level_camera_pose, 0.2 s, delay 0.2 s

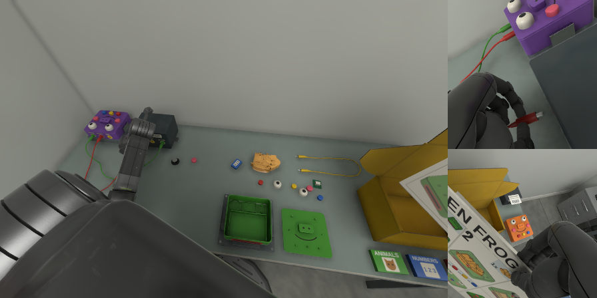R 515 92 6, -20 97 -11, 85 23 48, 0, tips 16 41 124, 22 53 125, 4 51 124, -12 49 122, -27 51 108. L -372 631 488, 2 98 19, 99 0 -11, 0, tips 17 -35 106, 20 -55 108, 7 -45 63, -10 -43 56, -22 -42 51. Base. Head 30 52. Camera 664, 0 79 62, 100 0 0
R629523251480597489585523548000t500500500i500500500m500500500r500500500l500500500 L407658372502598519599500489000t500500500i500500500m500500500r500500500l500500500 B500500500 E500500

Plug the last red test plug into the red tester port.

Rt498530485i497479489m501491495r501496498 L407658374502598519599500489000t501495497i499505497
